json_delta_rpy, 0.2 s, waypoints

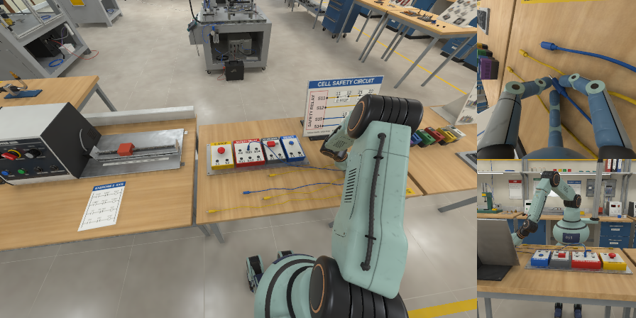R 393 -449 14, -16 -73 -67, 15 65 -74, 16, tips 0 -17 145, 16 4 145, -15 5 144. Base. Camera 44 201 715, 58 -8 -81, -14 -99 0

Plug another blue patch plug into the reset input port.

{"arm": {"position": {"x": -0.3, "y": -2.0, "z": -6.0}, "rotation": {"roll": 0.0, "pitch": -0.1, "yaw": 0.0}, "grip": 0.00, "thumb": {"thumb_x": 0.0, "thumb_y": 5.0, "thumb_z": -2.0}, "index": {"index_x": -7.1, "index_y": 1.4, "index_z": -1.8}, "middle": {"middle_x": 5.4, "middle_y": 0.3, "middle_z": -1.7}}, "base": {"forward": -0.2, "left": 0.2, "turn_left": 0.0}}
